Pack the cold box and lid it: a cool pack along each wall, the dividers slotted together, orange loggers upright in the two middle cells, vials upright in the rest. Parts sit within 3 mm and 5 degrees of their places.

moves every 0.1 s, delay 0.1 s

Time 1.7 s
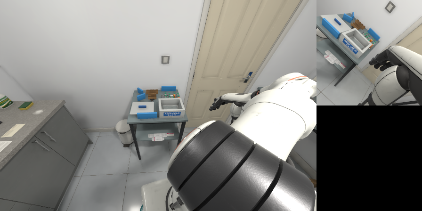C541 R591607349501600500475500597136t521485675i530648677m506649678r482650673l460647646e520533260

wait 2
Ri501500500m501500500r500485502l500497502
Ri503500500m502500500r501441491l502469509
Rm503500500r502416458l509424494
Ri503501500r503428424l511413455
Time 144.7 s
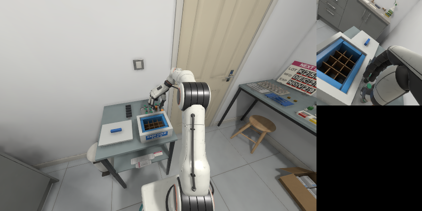C541 R501641413496600497404495471027t521542676i533590678m509591678r486557594l470556584e533554326

R497497538502497499500
R497501534502497499500
R497512531
R498523527501499500500
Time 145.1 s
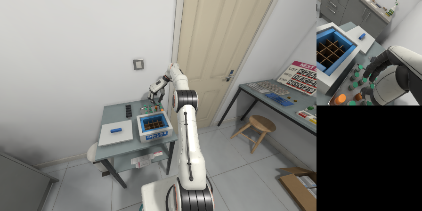C541 R500641429497600498406496467027t521542676i533590678m509591678r486557594l470556584e532572342

R499527517501499500500
R499523507
R499511501
R500503499
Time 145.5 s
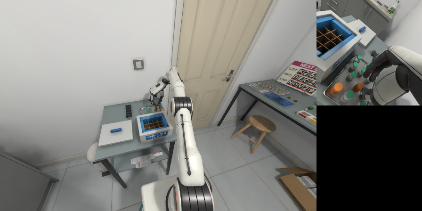C541 R500651436497600498406496466027t521542676i533590678m509591678r486557594l470556584e531587350

hold
hold
R500500498
R499504497
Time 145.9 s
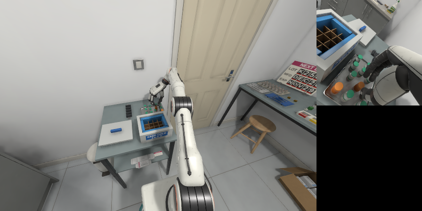C541 R500651436497600499406497466027t521542676i533590678m509591678r486557594l470556584e531587349

R499516497
R499526498t500502500i500498500m500497500
R500522499t500504500i500495500m500495500
R500510499
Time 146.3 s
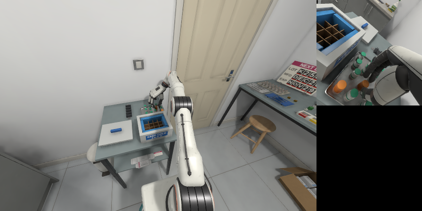C541 R499660435497600498406497466023t521544676i533589678m509588678r486557594l470556584e531587349

Rt500503501i500495500m500495500
R501499499t500503501i500495500m500495500
Rt501500500i500495500m500495500
Rt500502500i500499500m500499500
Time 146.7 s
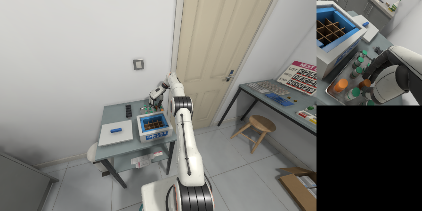C541 R499661435497600499406497466017t521545677i534583678m509583678r486557594l470556584e531586349

Rt501506498i500499499m500499499r500500499l500500499
Rt501511497i499498498m500498498r500500496l500500497
R500498499t501512497i499496499m499496498l501500496
R500487499i499495499m499495498r500500496l501501496
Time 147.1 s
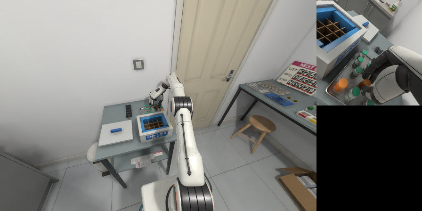C541 R499661435497600499406497466015t522548676i534584678m509584678r486557592l470556582e531586349

R500474498t500509498r500500496l501501496
R500461496i499494498r500500496
R500456492r500501496l500501497
R501460482r500501496l500501497
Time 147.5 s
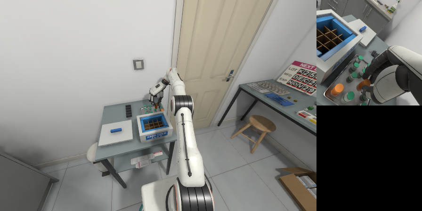C541 R499646434497600499406497466014t521548677i534583678m508583678r486557586l470557578e531582347

R501470472499501500500
R501476465499502500500r499501496l500501497
R501480457500502500500
R501481451500502500500
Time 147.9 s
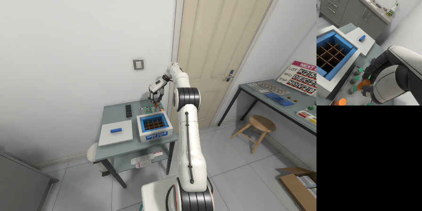C541 R499635420497600500405497468014t521548677i534583678m508583678r486558582l469558574e531560332

R501481448499502500500r500502498l500501498
R501481448498502500500
R502482448498502500500
R501487449498502500500r499502499
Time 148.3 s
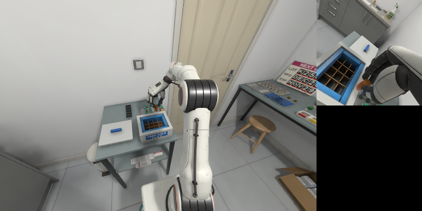C541 R500629400497600500404497471014t521548677i534583678m508583678r486560580l469559572e532547316

R501500454499502500500
R501514464
R501521480498501500500
R500520494
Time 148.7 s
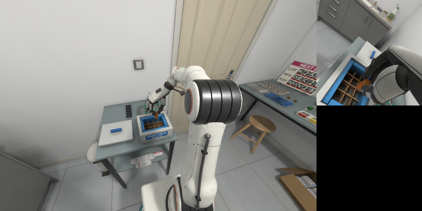C541 R500630383497600500404497474014t521548677i534583678m508583678r485561579l469559572e532538299

R501512499
hold
hold
R500499499
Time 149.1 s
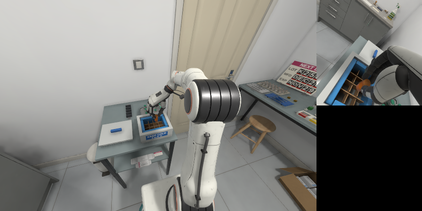C541 R500635382497600499403497474014t521548677i534583678m508583678r485561579l469559572e532538299

R500500500
R499501500499499499500
R498505501499499498500
R499513500
R500519499
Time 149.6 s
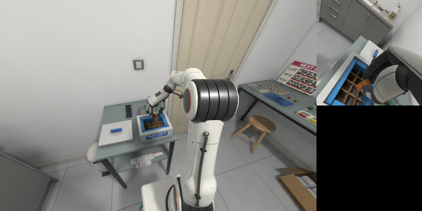C541 R499637383499600498404498473014t521548677i534583678m508583678r485561579l469559572e531539301

R501521499
R500521499
R501522499
R501520499t499509497
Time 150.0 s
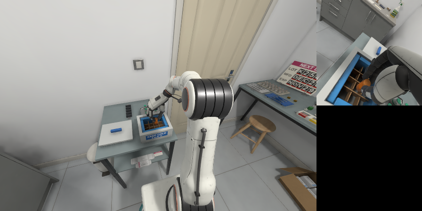C541 R499646383499600497404498473014t521548677i534583678m508583678r485561579l469559572e531540305

R501515499
R500511499
R500507499
R500503499t500506499i499497499m500497499
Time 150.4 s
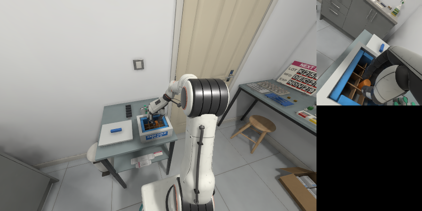C541 R499653383499600497404498473014t520548676i534583678m508583678r485561579l469559572e531542307

R501501499t500501500i500499500m500499500
Rt500499500i500501500m500501500
Rt500499500i500502500m500502500
Rt500498500i500503500m500503500
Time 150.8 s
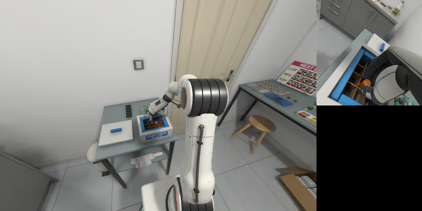C541 R499654383498600498404498473016t520546677i534584678m508584678r485561579l469559572e531542307

Rt500498500i500503500m500503500
R500499499
Ri500502500m500502500r500498503l501498503
Rt501500500r501496505l500498505
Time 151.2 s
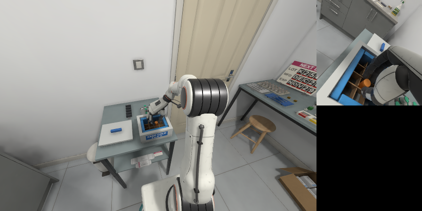C541 R499654383499600498404498473021t520545677i534587678m508587678r485561579l469559572e531542307

Rr501497509l500497508
Rt501500500r501499506l500498507
Rm501500500r500500504l501500504
Rr499500503l501500502
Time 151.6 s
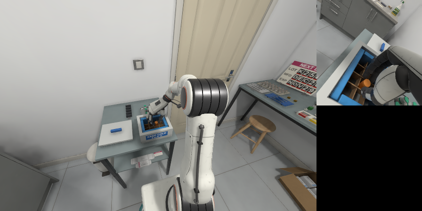C541 R499654383499600498404498473022t521544677i534588678m508588678r487558588l469556581e531542307

R501496499r499500503l501500502
R501487499r500500503l501499503
R502479503500502500500t501498500i500503500m500503500r500500503
R505478514500505500500r500500503
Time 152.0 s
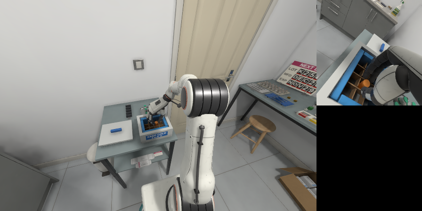C541 R499650383498600498404498474022t521545677i534588678m509588678r486557592l470556583e531541305

R509483527500507500500i500502500l500500501
R512489537500507500500t500499500
R515492542500508500500
R516493544501509501500
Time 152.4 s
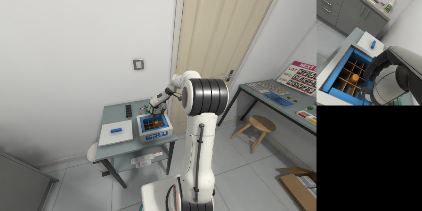C541 R504644396498600498401498484027t522543677i534591678m509591678r486557594l469555585e533545313

R516493545501509501500
R515495544502510501500
R514501541502510500500
R511513532502509500500
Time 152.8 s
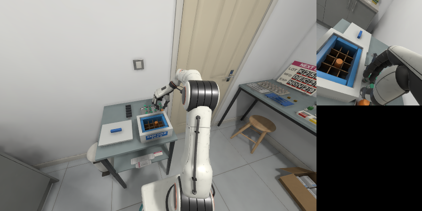C541 R510641415497600498400497498027t522543677i534591678m509591678r486557594l469555585e537553324

R507523522502508500500
R504525510502506500500
R501518502502504500500
R500510499
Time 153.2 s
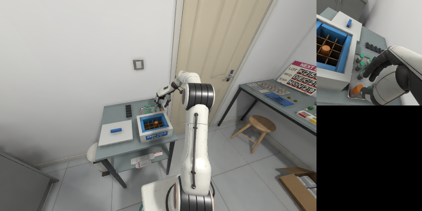C541 R513649423497600498400497507027t522542677i534591678m509591678r486557594l469555585e538557328

R500502499
hold
hold
R500501499
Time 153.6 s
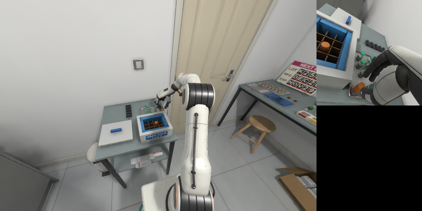C541 R513652424497600500400497509027t522542677i534591678m509591678r486557594l469555585e538557328

R500504499
R500514499
R500523499t500503500i500497500m500497500
R500520499t500505500i500495500m500495500
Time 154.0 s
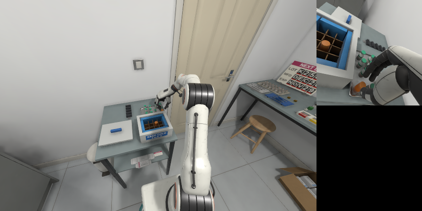C541 R513656424497600500400497509027t522543677i534591678m509591678r486557594l469555585e538558330

R500509499i500495500m500495500
R500502499t500504500i500495500m500494500
Rt500504500i500494500m500495500
Rt500499500i500499500m500498500
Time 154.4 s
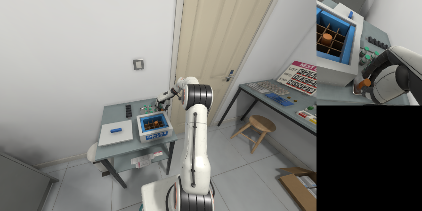C541 R513661424497600500400497509017t522547677i534585678m509585678r486557594l469555585e538559331

Rt500504499i499498499m500499499r500500499l501500499
Rt501508497i499497498m499498498r500500496l501501497
Rt501511497i499496498m499496498l501501496
R500497499r500500496l501501496
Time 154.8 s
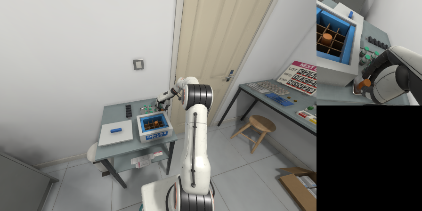C541 R513661424497600500400497509016t522548676i534585678m509584678r486557592l470556583e538559331

R500487499i499495499r500500496l501501496
R500475499501501500500r500500496
R500462499501504500500r500501496l500501497
R499455497500507500500i499494498r500501496l500501497
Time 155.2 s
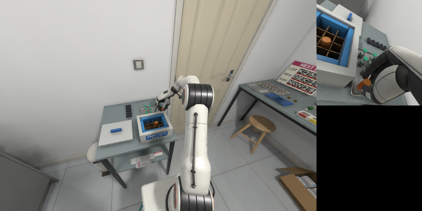C541 R513654424497600501401497510015t522548676i534585678m508584678r486557587l470557578e538555327

R496453490499508500500
R491457480499509500500r500501496l500501497
R484469467500509500500
R479483457500509500500r499501497l500501497
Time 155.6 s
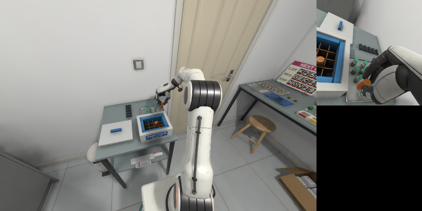C541 R511637420497600501402497522015t521548676i534584678m508584678r486558583l470558575e536548317

R477490453499508500500
R477491453499508500500r499502498
R477491453500508500500
R478492453500508500500
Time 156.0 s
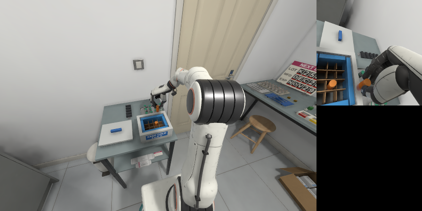C541 R501631401497600501406497535015t521548676i534584678m508584678r486559580l469559573e532537295

R480497457499508500500
R482503462499508501500
R489512476499506501500
R496517490499504500500
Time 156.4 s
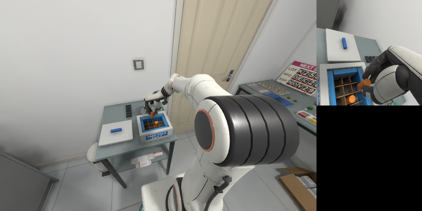C541 R492630383497600502411497546015t521548676i534584678m508584678r485560580l469559572e531532274

R499513498
hold
hold
hold
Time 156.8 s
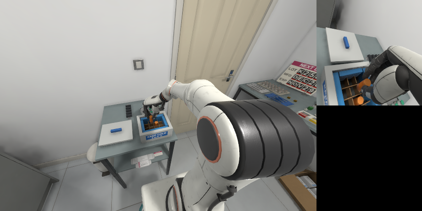C541 R491635380497600501413497550015t521548676i534584678m508584678r485560580l469559572e531532272

hold
hold
R501499500
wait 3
R501501501499500500500
R501504502498501500500
